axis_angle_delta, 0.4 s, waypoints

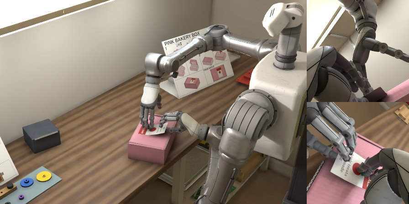R 542 -19 109, -4 -25 -97, -13 96 -24, 104, tips 9 -10 133, 25 113 135, 7 112 135, -11 113 131. L 470 21 113, 85 20 -48, -46 -14 -87, 18, tips 15 -32 135, 25 -67 135, 7 -66 135, -11 -67 132. Base. Camera -210 1238 1063, 44 -73 -52, -85 -53 2

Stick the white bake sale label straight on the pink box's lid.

right position: -0.1 0.0 -0.9; rotation: -0.75 -0.30 0.58 0.1; thumb: -0.1 0.0 0.0; index: 0.0 0.0 0.0; middle: -0.1 0.2 0.1; ring: 0.0 0.1 0.0
left position: 0.0 0.0 0.0; gripper: 1.9; thumb: 0.0 0.1 0.0; index: 0.1 0.0 0.0; middle: 0.0 0.0 -0.1; ring: 0.0 0.1 0.0
base: 0.0 0.0 0.0
